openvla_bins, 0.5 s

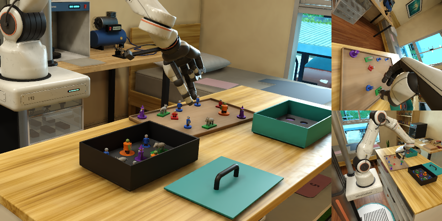R 73 -43 1309, 38 89 25, 13 -32 94, 23, tips 21 44 177, 33 88 178, 9 88 178, -14 57 94, -30 56 85. Base. Camera 1314, 6 -95 -31

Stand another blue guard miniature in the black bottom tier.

129 132 128 138 120 184 43 128 128 128 128 128 128 128 128 128 128 128 128 128 128 128 128 128 128
